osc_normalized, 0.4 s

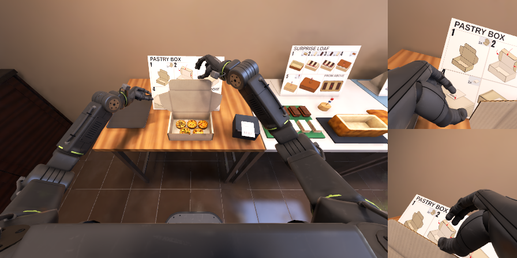R 642 -21 302, 36 60 -71, 83 15 54, 28, tips 13 19 104, 20 59 105, 5 60 105, -8 34 56, -17 33 50. L 639 214 180, 31 -76 -57, -92 -38 0, 16, tips 13 -19 104, 13 -60 105, 5 -36 62, -8 -34 55, -18 -33 50. Base. Head 0 53. Camera 129 1 586, 60 0 -80, 0 -100 0

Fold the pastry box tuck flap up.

[0.002, -0.002, -0.154, 0.000, 0.000, 0.000, 0.52, -0.001, 0.027, 0.000, 0.000, -0.026, 0.000, 0.000, -0.026, 0.000, 0.000, 0.000, 0.000, 0.000, 0.000, 0.000, 0.000, 0.000, 0.000, 0.000, 0.000, 0.000, 0.60, 0.000, 0.000, 0.000, 0.000, 0.000, 0.000, 0.000, 0.000, 0.000, 0.000, 0.000, 0.000, 0.000, 0.000, 0.000, 0.000, 0.000, 0.000, 0.000, 0.000]
